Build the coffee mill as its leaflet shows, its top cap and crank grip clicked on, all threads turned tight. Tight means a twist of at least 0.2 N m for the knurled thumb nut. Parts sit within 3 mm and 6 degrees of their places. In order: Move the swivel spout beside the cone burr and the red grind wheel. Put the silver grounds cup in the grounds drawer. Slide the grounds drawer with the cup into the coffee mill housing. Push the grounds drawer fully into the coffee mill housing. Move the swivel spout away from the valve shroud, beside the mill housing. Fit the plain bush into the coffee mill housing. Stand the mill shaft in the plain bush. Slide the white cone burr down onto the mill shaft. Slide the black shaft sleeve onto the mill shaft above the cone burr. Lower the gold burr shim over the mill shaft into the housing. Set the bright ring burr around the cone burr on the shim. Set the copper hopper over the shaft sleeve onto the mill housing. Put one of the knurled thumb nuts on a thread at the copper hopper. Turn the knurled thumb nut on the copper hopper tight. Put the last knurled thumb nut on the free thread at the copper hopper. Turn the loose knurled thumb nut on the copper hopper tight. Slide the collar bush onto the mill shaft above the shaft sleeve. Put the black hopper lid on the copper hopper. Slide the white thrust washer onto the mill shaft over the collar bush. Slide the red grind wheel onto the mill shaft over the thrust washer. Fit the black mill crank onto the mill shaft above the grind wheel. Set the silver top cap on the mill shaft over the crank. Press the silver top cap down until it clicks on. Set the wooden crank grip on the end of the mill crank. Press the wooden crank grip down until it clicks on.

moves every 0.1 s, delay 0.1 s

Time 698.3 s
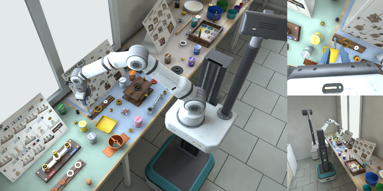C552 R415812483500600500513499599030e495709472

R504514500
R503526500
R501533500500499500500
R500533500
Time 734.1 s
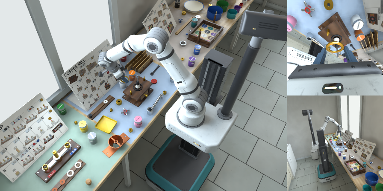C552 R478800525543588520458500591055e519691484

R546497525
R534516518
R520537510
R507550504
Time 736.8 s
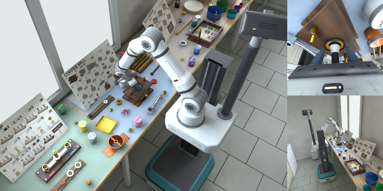C552 R493831533544587521458499591064e510702496

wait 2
R500493500
R500485500
R500472500
R500461500
R500453500
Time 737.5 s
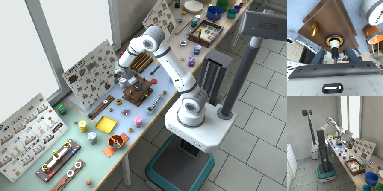C552 R493825533544587521458499591064e514698494

R500450500
R500451500
R500455500499500499500
R500467500
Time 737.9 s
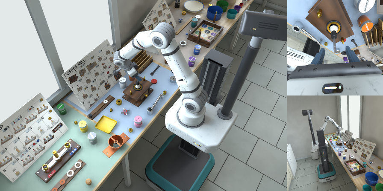C552 R493805533544587521458499591064e524689488

R500479500
R500490500
hold
hold
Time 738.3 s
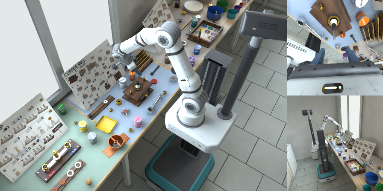C552 R493795533545587520458500591064e529686485

hold
B498500500
B492500500
R501500501 B483500501
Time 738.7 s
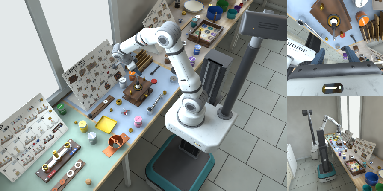C552 R493795533545587520458500591064e529686485

B473500501
B465500502
B459500503
B454500504
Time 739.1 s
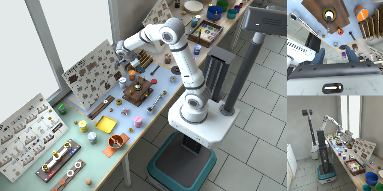C552 R501795543545587520458500591064e538686497

B450500504
B449499505
B450499506
B452499505
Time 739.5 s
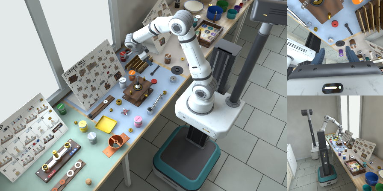C552 R511795557545587520458500591064e547686509

B456499503
B462499502
B470498501
B479498500
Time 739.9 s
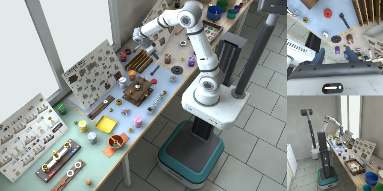C552 R523795572544587521457500590064e560686525

B489498498
hold
hold
hold
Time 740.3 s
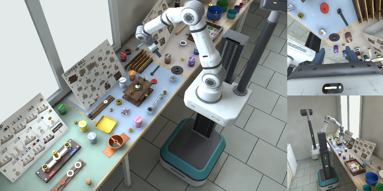C552 R525795574544587521456500590064e562686527

hold
R505502507500500500506 B500500500
R510505515
R519510528
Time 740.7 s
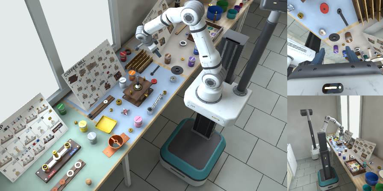C552 R525795575544587521456500590064e562686528

R525514538
R529517544500501500500
R530517546
R531516547
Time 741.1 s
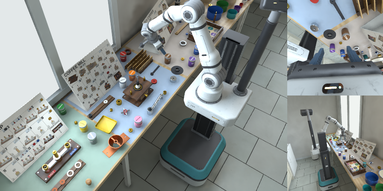C552 R534801589544587521457501590070e563688535

R531516546
R531517546
R530517546501500500500
R530517546
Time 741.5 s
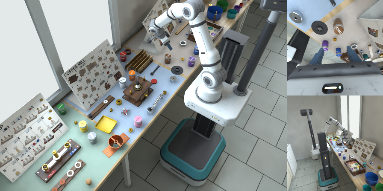C552 R549808611545587520458501591070e566694550

R530516547
R531517547
R531517546500501500500
R531517546
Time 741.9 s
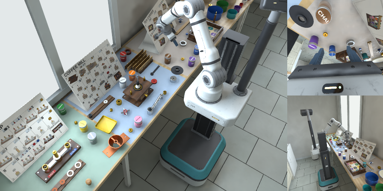C552 R559815628545587520458501591070e569699560

R530516546
R530516546501500500500
R530517546
R529520544
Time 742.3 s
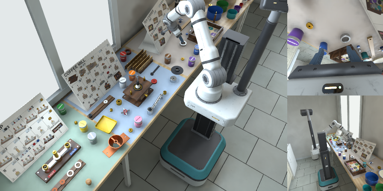C552 R572821647545587519459501591070e574708573

R526522540501500500500
R518521528
R509518515
R502511504
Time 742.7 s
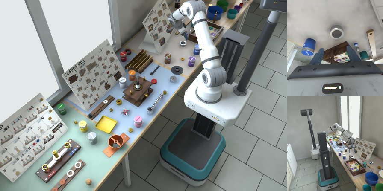C552 R582830663545587519459500591070e578719584

hold
R500500500
hold
R499501500
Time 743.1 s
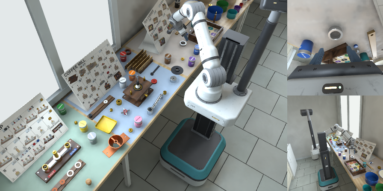C552 R583833664545587520459500591070e578722585

R498506500
R497512500500501501500
R497522501
R496529501
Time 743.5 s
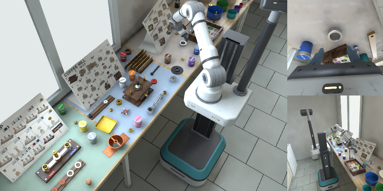C552 R582836664544588520460500592070e578725587

R497530500
R498524500
R500517500
R500512500
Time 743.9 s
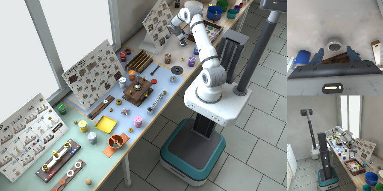C552 R581847665544588520460500592070e576731590

hold
hold
hold
R500500499500500500493
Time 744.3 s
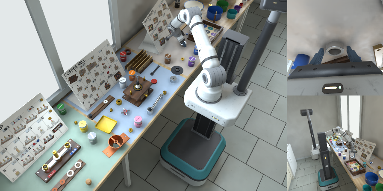C552 R581850665544588520460500592070e576733591

hold
R500500500
R500500500500500500493
R500500500
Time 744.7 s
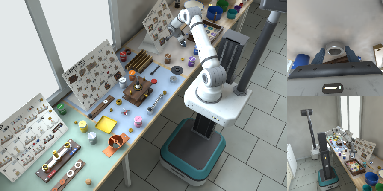C552 R581850665544588520460500592056e576733591

R500500500500500500493
hold
hold
hold
R500500500500500500493
R500500500500500500504
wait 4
R500491500
R500481500
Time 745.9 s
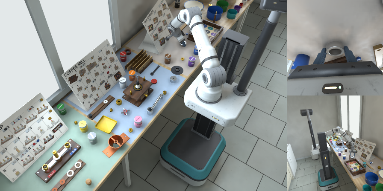C552 R581850665544588520460500592055e576733591

R498464499
R495452495
R487448489
R479452481
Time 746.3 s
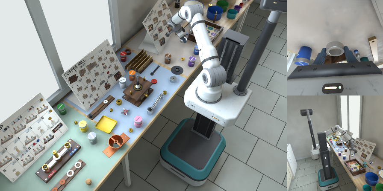C552 R580835663544588520460499592055e577721584

R469463473
R462473468
R459480465
R459482464
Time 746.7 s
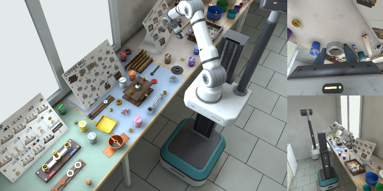C552 R567820652544587520460499592055e571710574

R460484462
R460484461
R461484460
R462484459
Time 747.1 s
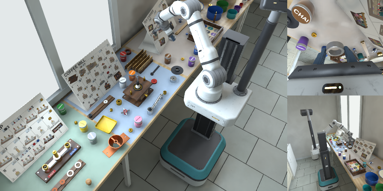C552 R551814636544587520460499592055e564704563

R464485457
R465485456
R466485456
R467486455
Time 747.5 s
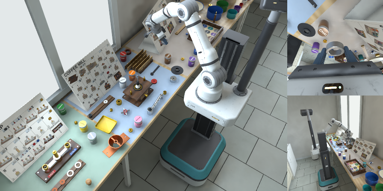C552 R536808618544587520460499592055e559698552

R468486455500499500500
R469487453
R469487453
R470488452
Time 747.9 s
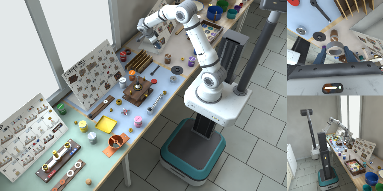C552 R525803602544587521459499591055e556695543

R471490452
R471491451
R472491451
R472492450
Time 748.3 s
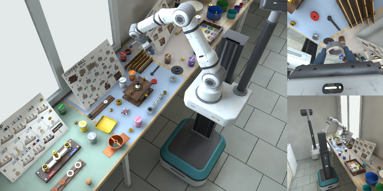C552 R511798579544587521459499591055e551692531

R474494449
R475495449
R476495448
R476496448
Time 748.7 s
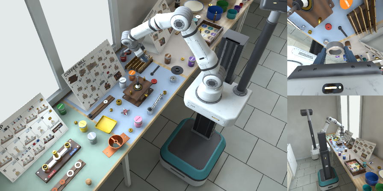C552 R502796561544587521459499591055e548692523

R477499447
R480505450
R485521462
R491539477
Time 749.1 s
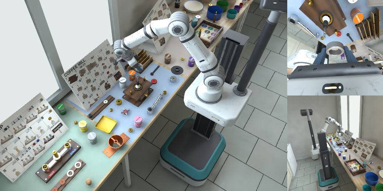C552 R493796539544587521459499591055e544694514

R496551491
R499551498
R500540500
R500526500500499501500
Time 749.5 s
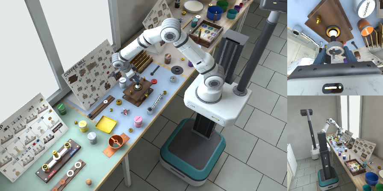C552 R491814533544587520459499591055e534702513

R500512500
hold
hold
hold
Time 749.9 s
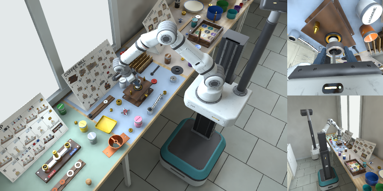C552 R491821533543588521458499591055e531705513

hold
R502506499500500499500
R504512498
R503515498
R502513499
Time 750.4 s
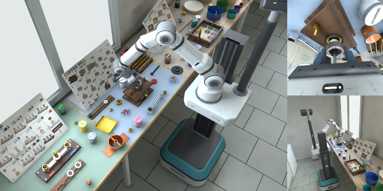C552 R492825532544587521458499591055e529707513

R501511500
R500509500
R500507500
R500505500
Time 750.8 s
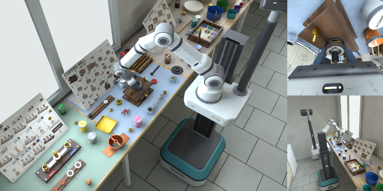C552 R492829532544587521458500591055e528709513

R500503500
hold
hold
R500500500500500500511
hold
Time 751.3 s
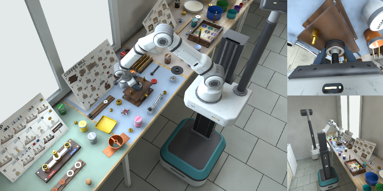C552 R492830532544587521458500591055e527710514

hold
hold
hold
hold
R500492500
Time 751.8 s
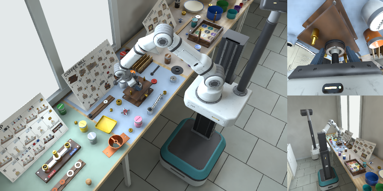C552 R492831532544587521458500591066e527710514

R500482500
R500467500
R500455500
R500447501
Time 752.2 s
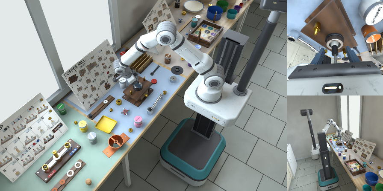C552 R492818532544587521458499591066e533703513

R500446499500501500500
R497452489499504501500
R493461477499507502540
R489479462498511504540
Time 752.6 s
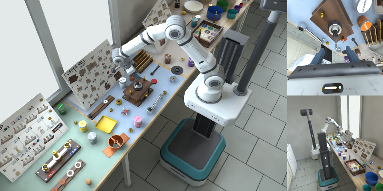C552 R491800530543588518461500592066e540696511

R486496451498515506540
R483506446498517507540
R482508445498518507500
R483510446499518507500
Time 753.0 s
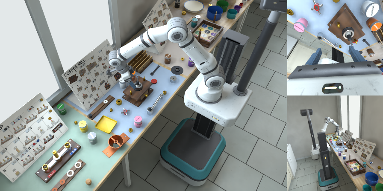C552 R485799507538592506485499599094e541695504

R483511446499518508500
R483513446499517508500
R482515447500517508500
R482517448501518508500
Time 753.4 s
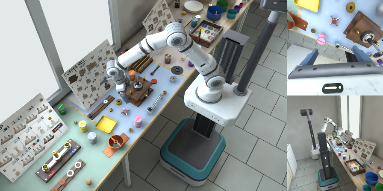C552 R478804485528596498509499600107e539698496

R483519449501518508500
R483520450501517508500
R483521451501517508500
R483523451502517507500
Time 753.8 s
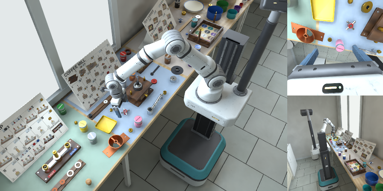C552 R472811467518598495530499595107e536701489

R484524452503517507500
R484524453503517507500
R484525454503517507500
R485527457504516506500
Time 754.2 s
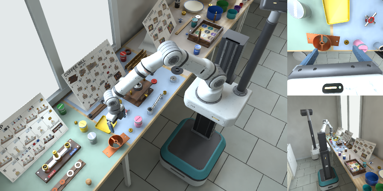C552 R464821444506600496555500583107e531710475

R487528461504514505500
R491525474502510504500
R496519487501505503500
R499510497
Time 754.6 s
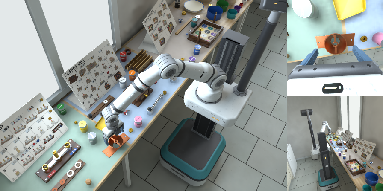C552 R461832433500600500567500574107e528719467

hold
hold
hold
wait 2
R501507501
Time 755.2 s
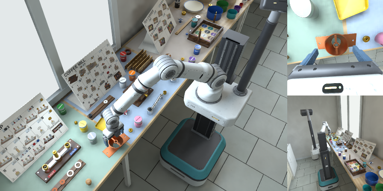C552 R461833432499600500567500574107e527719467

R503514502
R503522501
R502525501
R501522500
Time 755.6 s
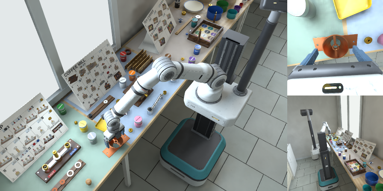C552 R461839433499600500567500574107e526722466

R500514500
R500506500499500500500
hold
hold
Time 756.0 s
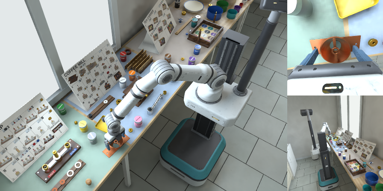C552 R462844433500600499567501574107e524725465

R500499500500500500493
hold
hold
R500500500500500500493
hold
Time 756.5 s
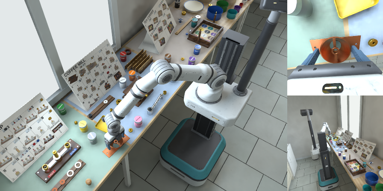C552 R462844433500600499567501574096e524725465

R500500500500500500493
hold
R500500501500500500493
hold
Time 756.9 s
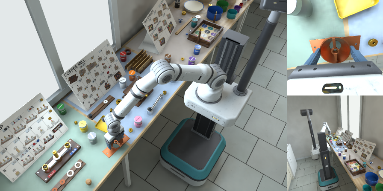C552 R462844433500600499567501574090e524725465

hold
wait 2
R500492500
R500482500
R500465501
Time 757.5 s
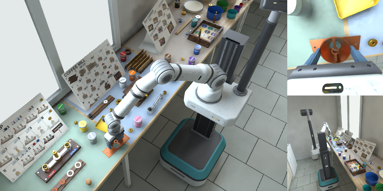C552 R461843433500600500567500574089e525724466

R502453504
R503446511
R506448519500499500500
R509453529
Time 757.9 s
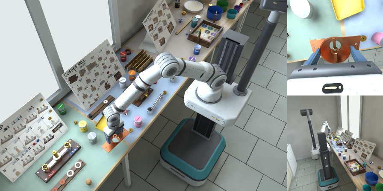C552 R462827435500600499567501574089e530715469

R511459535500499500500
R513464541500499499500
R514467543501498499500
R514469545501498500500
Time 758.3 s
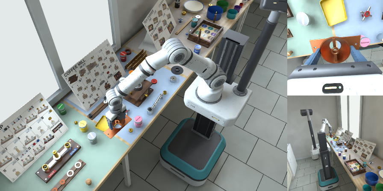C552 R467808451500600499566501575089e541699481

R515470545
R515471547500499500500
R515474548500498500500
R516477549500498500500
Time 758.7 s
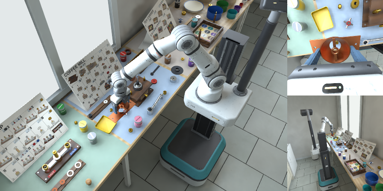C552 R473797470500600500564500577089e551689492

R516480550
R517484551501498499500
R517488552
R517493552500498500500
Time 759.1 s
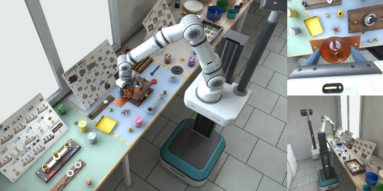C552 R480789490500600500561500579089e560684500

R516496553
R517500553500498500500
R517502553
R517505553501498500500
